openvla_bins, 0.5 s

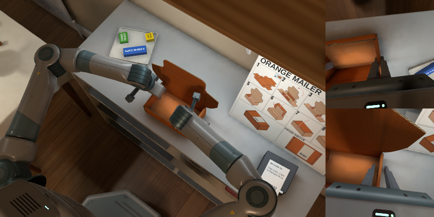R 145 49 1305, 31 7 95, 81 50 -30, 34. L -23 -65 1364, 22 18 96, -81 -51 28, 8. Base. Camera 1263, -9 -39 -92

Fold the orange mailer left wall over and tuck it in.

105 120 70 149 107 78 67 128 128 128 128 128 128 11 128 128 128
